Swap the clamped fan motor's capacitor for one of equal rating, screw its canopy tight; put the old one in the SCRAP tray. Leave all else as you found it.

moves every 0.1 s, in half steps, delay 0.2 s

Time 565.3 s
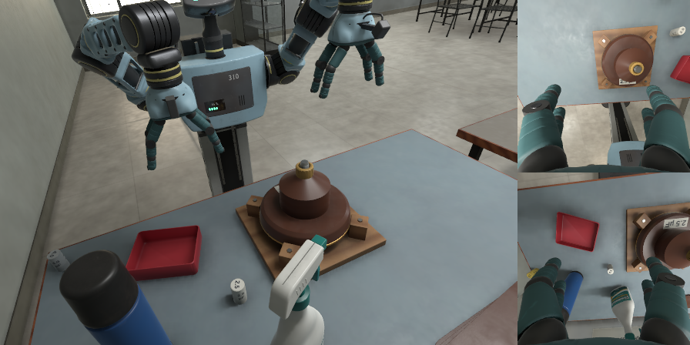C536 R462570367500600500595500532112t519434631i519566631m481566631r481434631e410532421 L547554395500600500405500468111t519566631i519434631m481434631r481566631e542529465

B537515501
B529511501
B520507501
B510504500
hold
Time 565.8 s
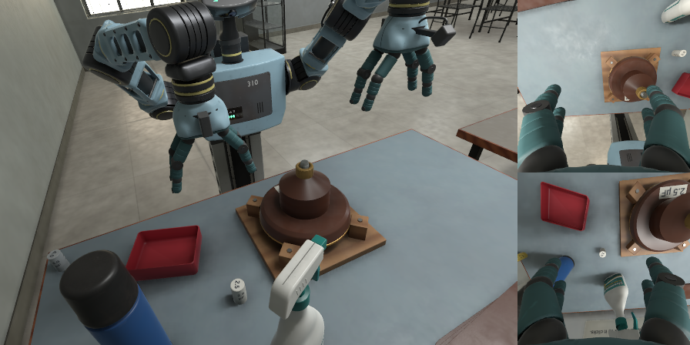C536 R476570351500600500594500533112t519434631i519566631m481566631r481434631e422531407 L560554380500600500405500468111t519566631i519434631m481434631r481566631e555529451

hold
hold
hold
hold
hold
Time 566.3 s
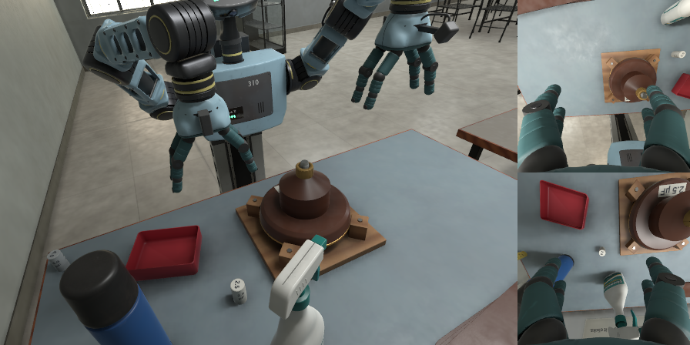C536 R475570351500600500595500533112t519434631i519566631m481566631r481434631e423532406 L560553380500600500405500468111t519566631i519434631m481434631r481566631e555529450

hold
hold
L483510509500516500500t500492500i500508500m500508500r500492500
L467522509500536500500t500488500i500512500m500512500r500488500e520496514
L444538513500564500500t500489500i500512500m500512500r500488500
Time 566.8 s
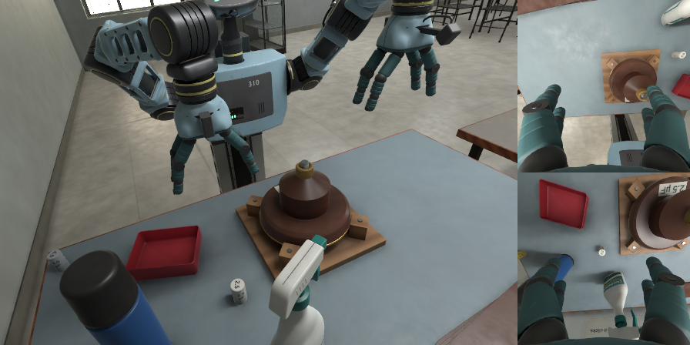C536 R475570351500600500595500533112t519434631i519566631m481566631r481434631e423532406 L559554380500600500405500469111t519564631i519435631m481435631r481565631e555529450

L422552519500588500500t500489500i500511500m500511500r500489500
L403562524499608502500t500489500i500511500m500511500r500489500
L392568527499620502500t500489500i500511500m500511500r500489500
L387572527501626503500t500489500i500511500m500511500r500489500e514506504
L384574528501626503500t500489500i500511500m500511500r500489500e504510493
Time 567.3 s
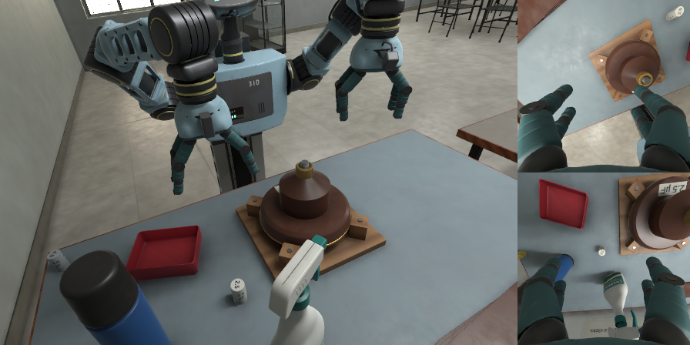C536 R475570351500600500595500533112t519434631i519566631m481566631r481434631e423532406 L543565383501600500406501534073t519544631i519455631m481455631r481545631e561527455

L388572525501624503500t500489500i500511500m500511500r500489500e499514486
L394568524501618503500t500488500i500511500m500511500r500489500e497518477
L411558522501600503500t500495500i500511500m500511500r500489500e495518476
L430546517501578503500t500495500i500505500m500505500r500495500
L456530512501548503500t500498499
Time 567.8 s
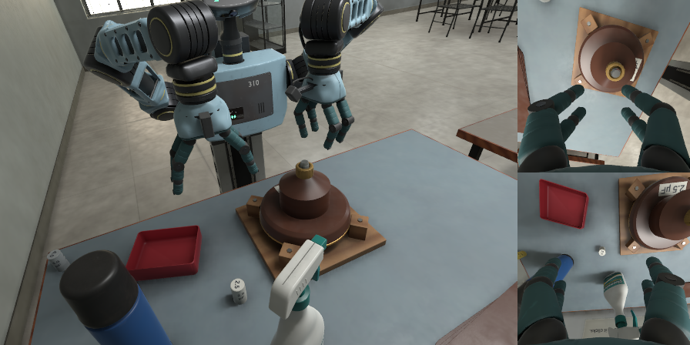C536 R475570351500600500595500533112t519434631i519566631m481566631r481434631e423532406 L523579387501600500457500590043t519529631i519470632m481470632r481530632e561529453

L477514507499526502500t500493498i500508498m500508498r500492498
Lt500499499i500502499m500502499r500498499
Lt500496499i500508498m500508498r500492498
Lt500502501i500499500m500499500r500501500
hold
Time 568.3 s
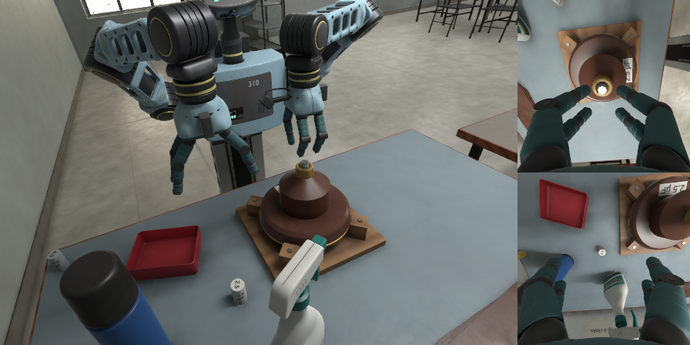C536 R475570351500600500595500533112t519434631i519566631m481566631r481434631e423532406 L518581388500600500472500596032t519524630i519476630m481476630r481524630e561531452

Li500497501m500497501r500503501
hold
hold
L501498505
hold
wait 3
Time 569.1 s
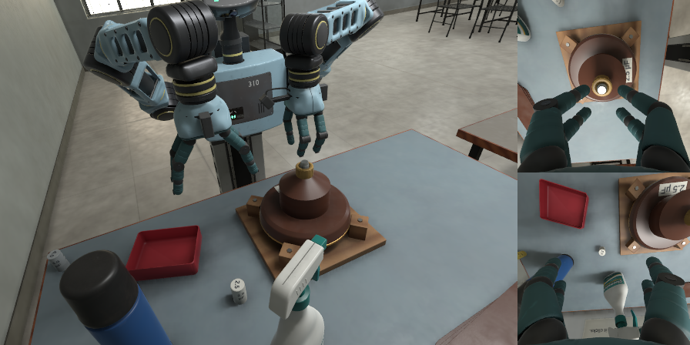C536 R475570351500600500595500533112t519434631i519566631m481566631r481434631e423532406 L518581388500600500472500596036t519526631i519474631m481474631r481527631e561530452

L499512502500514500500
L502526501500532500500
L503548499500560500500
L505564499500580500500
L504570498500588500500e521538480
L503568499500584500500e518536481
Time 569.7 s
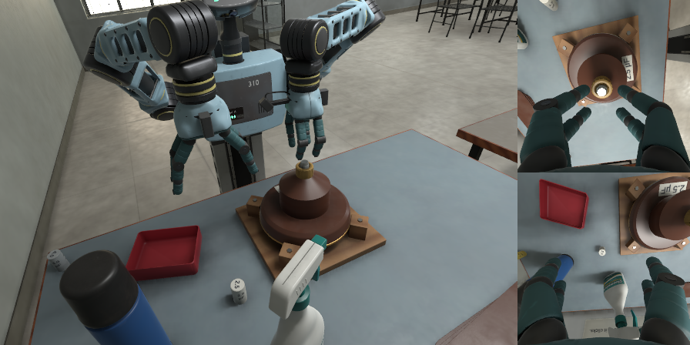C536 R475570351500600500595500533112t519434631i519566631m481566631r481434631e423532406 L519586388500600500491500600036t519526631i519474631m481473631r481527631e563534450

L502556501500572500500e514528485
L501544503500558500500
L500528504500538500500
hold
hold
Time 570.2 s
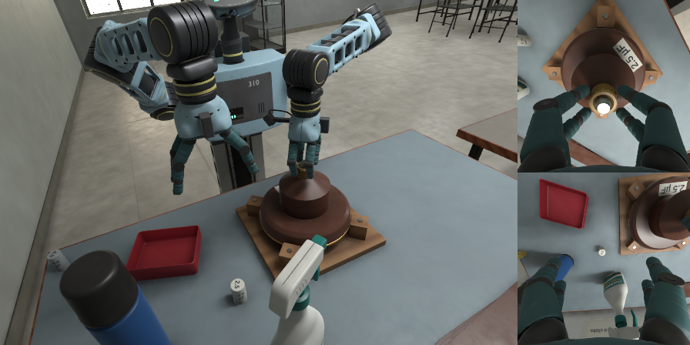C536 R475570351500600500595500533112t519434631i519566631m481566631r481434631e423532406 L519598387500600500542500591036t519526631i519474631m481473631r481527631e566539448

hold
hold
hold
L500500500t500495500i500505500m500505500r500495500
hold
L500500500500498500500t500495500i500505500m500505500r500495500
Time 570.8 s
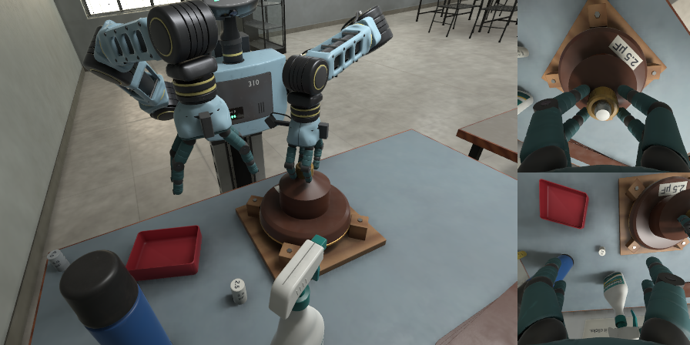C536 R475570351500600500595500533112t519434631i519566631m481566631r481434631e423532406 L519599387500600500545500589032t519524631i519475631m481475631r481525631e567540447

L499500502t500495500i500505500m500505500r500495500
Lt500495500i500505500m500505500r500495500
L501500503500498500500t500498500i500505500m500505500r500495500
L501500503500496500500t500501500i500499500m500502500r500499500
L501500503500494500500t500492497i500511496m500510496r500490496
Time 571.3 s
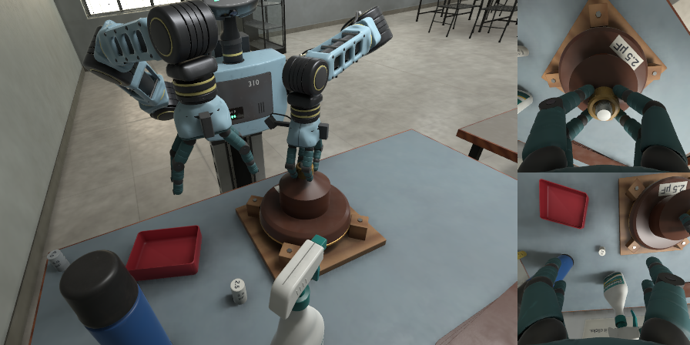C536 R475570351500600500595500533112t519434631i519566631m481566631r481434631e423532406 L519599387500600500544500590023t519520631i519480632m481481631r481519631e566540447

L501500503500486500500t500485494i500521491m500520491r500480491
L501500503500476500500i500522491m500520491
L501498503500454500500t500485494i500522490m500522490r500480491
L499498502500430500500t500483493i500525489m500524489r500478490
L499496502498400499500t500481492i500527487m500525488r500477489e484478507
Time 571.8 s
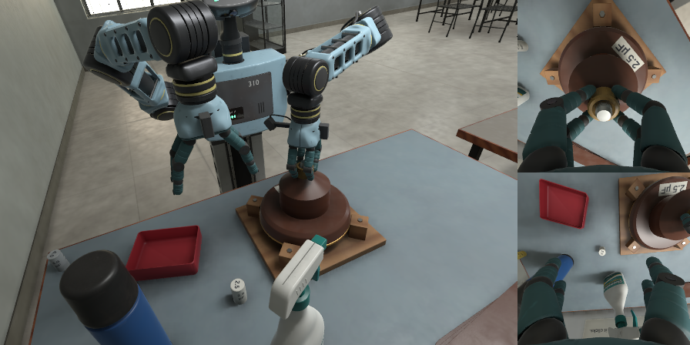C536 R475570351500600500595500533112t519434631i519566631m481566631r481434631e423532406 L519599387500600501534499594019t519518630i519482630m481484630r481515630e566539447

L498496503498376499500
L498496503498360499500e477468512
L499496502500352500500t499483493
L499496502500350500500t498485494i500524489m500521490r500479490e471470511
L499496502500350500500t498483493i500527487m500523489r500476489
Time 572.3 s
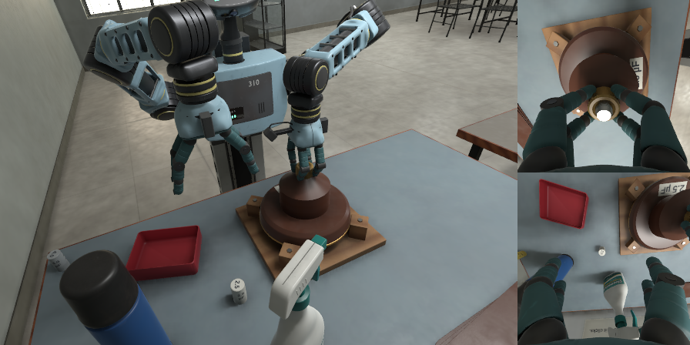C536 R475570351500600500595500533112t519434631i519566631m481566631r481434631e423532406 L519599387500600500457500591018t520517630i519482630m481485630r481515630e563535449

L499496502501348498500
L499496502501348498500r500476488
L499496502501348498500
L500496500499350497500e487490502
L500496500499350497500
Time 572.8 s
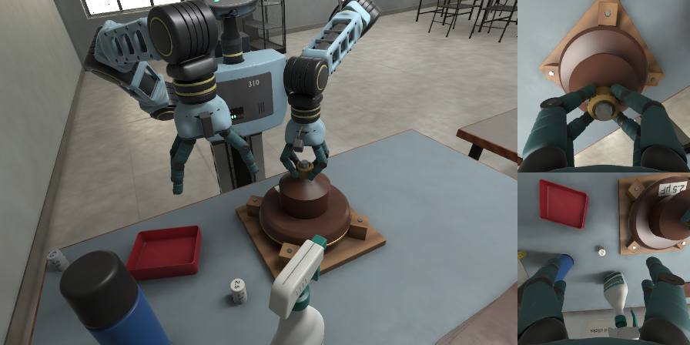C536 R475570351500600500595500533112t519434631i519566631m481566631r481434631e423532406 L519599387500600501400500501018t520517630i519482630m481485630r481515630e558529452

L500496500498350499500e498500499
L500496500498348499500e501504498
L502496501500348500500
L502496501501348498500e499502497
L502496501501348498500e500504496
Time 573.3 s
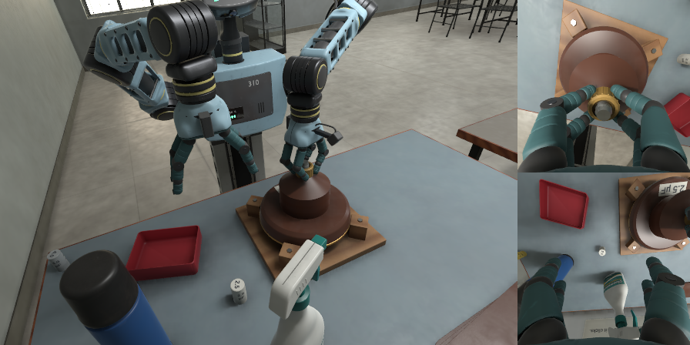C536 R475570351500600500595500533112t519434631i519566631m481566631r481434631e423532406 L519599387500600500446500416018t520517630i519482630m481485630r481515630e557528452

L502496501501350498500e500504496
L502496501500350500500e499502497
L501496503500350500500i501527487m501524488r501476488e498500499
L501496503501348498500e497500498
L501496503501348498500e498502496
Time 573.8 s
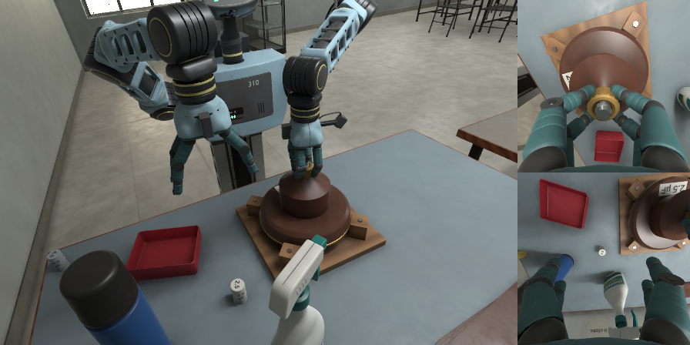C536 R475570351500600500595500533112t519434631i519566631m481566631r481434631e423532406 L519599387500600500542500409018t520516630i519482630m481485630r481515630e557528452

L501496503501348498500e499502497
L501496503500350500500e499502497
L501496503500350500500e499502497
L501496503500350500500
L500496504501352498500i501527486m501524488r501477488
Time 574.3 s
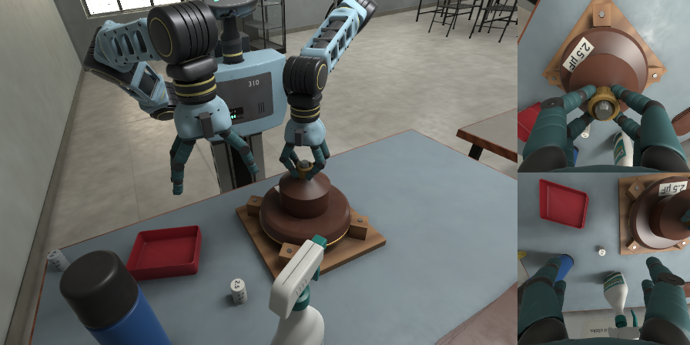C536 R475570351500600500595500533112t519434631i519566631m481566631r481434631e423532406 L519599387500600500599500488018t520516630i519482630m481485630r481515630e557528452

L500496504501370498500i501527486m501524488r501477488
L500496504500396500500i501527486m501524488r501477488
L500496504500432500500i501527486m501524488r501477488
Li501527486m501524488r501476488
Li501527486m501524488r501477488
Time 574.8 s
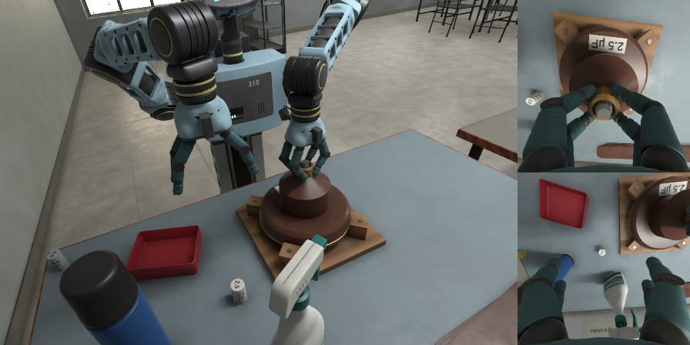C536 R475570351500600500595500533112t519434631i519566631m481566631r481434631e423532406 L519599387500600500581500558018t520516630i519482630m481485630r481515630e552525454

Li501527486m501524488r501477488
Li501527486m501524488r501477488
Li501527486m501524488r501477488
Lt499487495i501521491m501518492r501482492
Lt500496499i500507498m500506498r500494498
Lt500501500i500499500m500499500r500501500
L498496503500502500500t500503500i500497500m500497500r500503500
L498498503500504500500t500505500i500496500m500495500r500505500
L498498503500508500500t499508500i500493500m500491500r500509500
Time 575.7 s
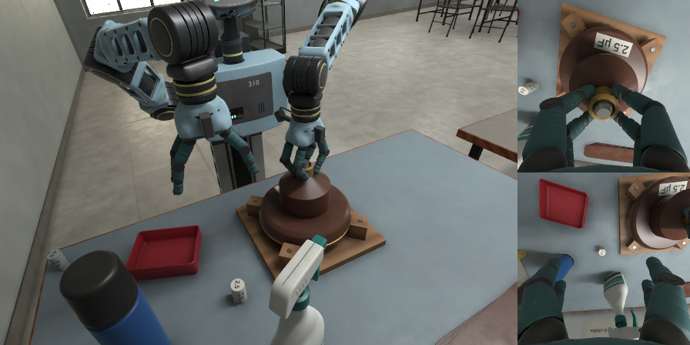C536 R475570351500600500595500533112t519434631i519566631m481566631r481434631e423532406 L519599387500600500579500561024t520520630i519479631m481482630r481518630e552525454

L500498504500516500500t499508500i500493500m500490500r500510500
L501500503500534500500t499504500i500496500r500508500
L501500503500556500500i500499500m500497501r500503501
L502500501500590500500
L501500503499618502500
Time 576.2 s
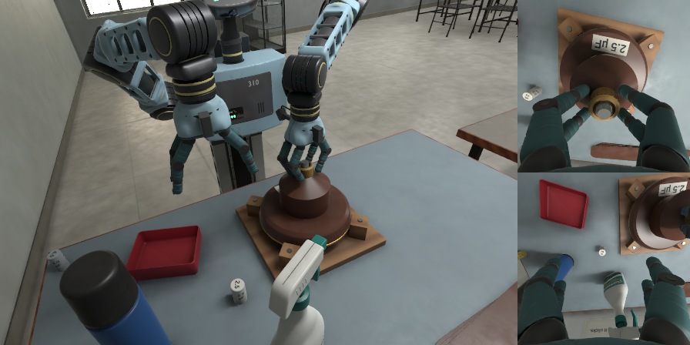C536 R475570351500600500595500533112t519434631i519566631m481566631r481434631e423532406 L519599387500600500588500548038t519527631i519473631m481473631r481528630e553525454

L501500503499638502500t500500501m500501500r500499500
L501498503500648500500
L501498503500652500500
L501500503500652500500
L501500503499652502500e525532485
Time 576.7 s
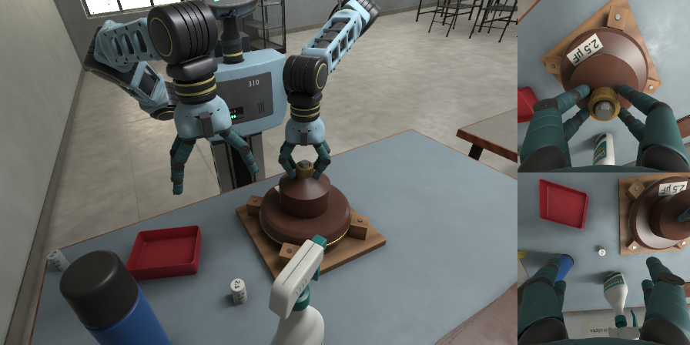C536 R475570351500600500595500533112t519434631i519566631m481566631r481434631e423532406 L519598387500600500593500463038t519527631i519473631m481473631r481527631e560531451

L501500503499652502500
L501498503499654502500
L501498503499654502500
L501500503500654500500
L501500503500652500500e514530487
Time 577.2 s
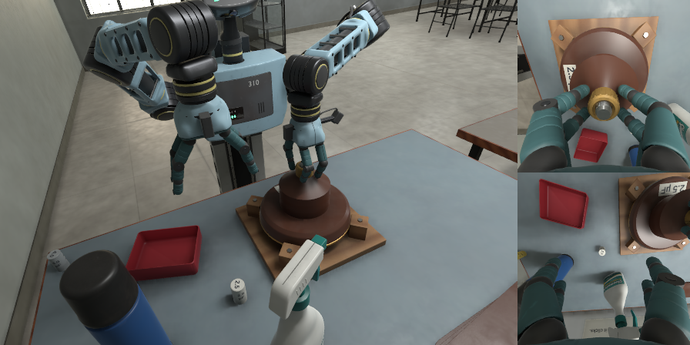C536 R475570351500600500595500533112t519434631i519566631m481566631r481434631e423532406 L519598387500600500516500401037t519527631i519473631m481473631r481527631e565537448

L499500502500652500500
L499498502499652502500
L499500502499654502500
L501500503499654502500e511526490
L501500503499654502500
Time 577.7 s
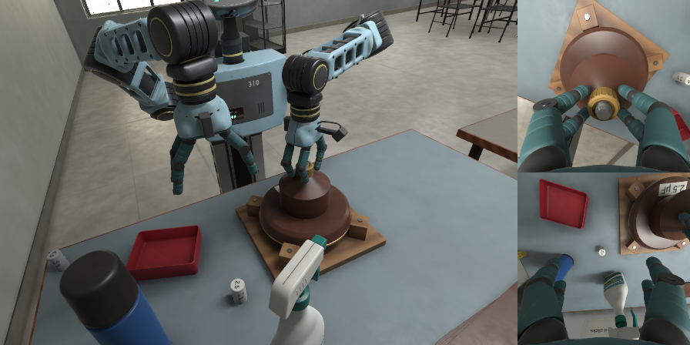C536 R475570351500600500595500533112t519434631i519566631m481566631r481434631e423532406 L519598387500600500424500435037t519527631i519473631m481473631r481527631e568543446

L501500503500654500500
L501498503499654502500
L501500503500652500500
L501500503499652502500e505522491
L501500503500652500500
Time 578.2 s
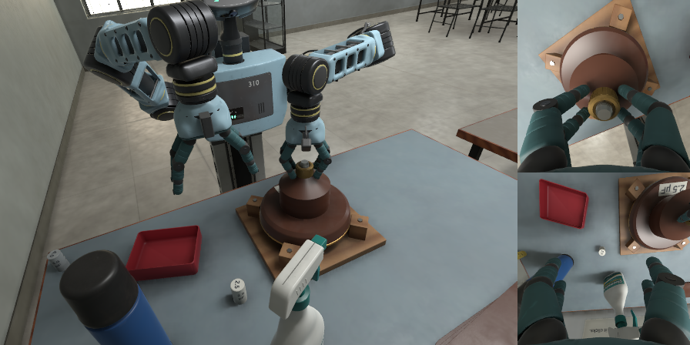C536 R475570351500600500595500533112t519434631i519566631m481566631r481434631e423532406 L519598387500600500409500542037t519527631i519473631m481473631r481527631e570548444

L499498502501654503500
L501498503500654500500
L501500503500654500500
L501500503499650502500e502518492
L501500503502630501500
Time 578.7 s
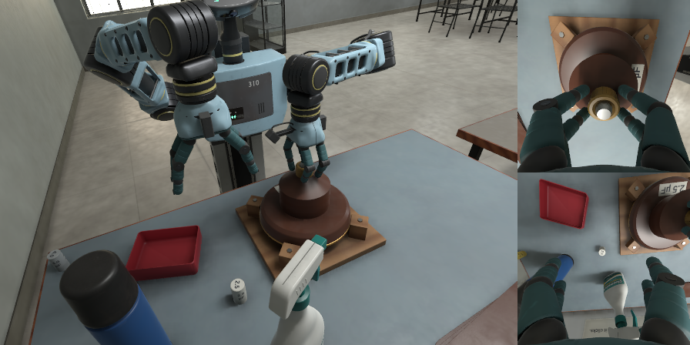C536 R475570351500600500595500533112t519434631i519566631m481566631r481434631e423532406 L519599387500600500489500599037t519527631i519473631m481473631r481527631e571553443

L499498502500606500500
L499500502500568500500
hold
hold
hold
